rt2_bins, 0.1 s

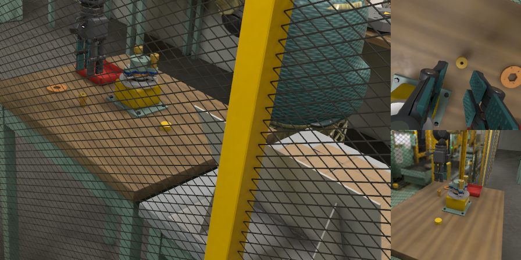R 806 -221 127, 1 0 -100, -5 -100 0, 35. Camera 1785 897 726, -71 -53 -46, -64 76 12

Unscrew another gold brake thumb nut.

0 121 134 143 128 128 95 176
